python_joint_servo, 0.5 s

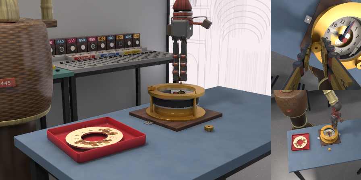R joints -56 37 32 72 0 38 -167, 399 543 123, 0 0 -100, 68 -73 0, 22. Torso joints 404. Camera 1341 -67 334, -88 41 -23, 43 91 -1
arm.servo_j([-0.975, 0.651, 0.563, 1.257, -0.003, 0.666, -2.913])
arm.gripper.move(0.022)
torso.move(0.404)

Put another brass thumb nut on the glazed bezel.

arm.servo_j([-0.974, 0.659, 0.566, 1.253, -0.003, 0.658, -2.913])
arm.gripper.move(0.012)
